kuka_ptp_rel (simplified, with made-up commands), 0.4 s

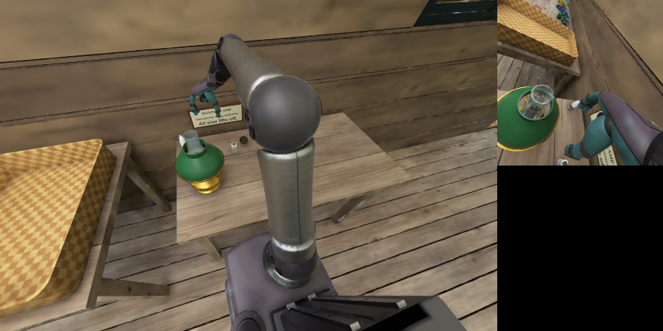R joints -14 22 -16 74 39 69 -68, 583 124 357, 0 -1 -100, 53 85 0, 73, tips 15 3 125, 24 91 125, 6 91 126, -10 40 66, -21 39 59. Torso joints 591. Base. Head -17 52. Camera 14 132 730, 59 -18 -79, -29 -96 0

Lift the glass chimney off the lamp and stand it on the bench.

PTP_REL {A1 -5.87, A2 -5.58, A3 2.92, A4 5.57, A5 -3.22, A6 -2.45, A7 4.11}
GRIP(73.3)
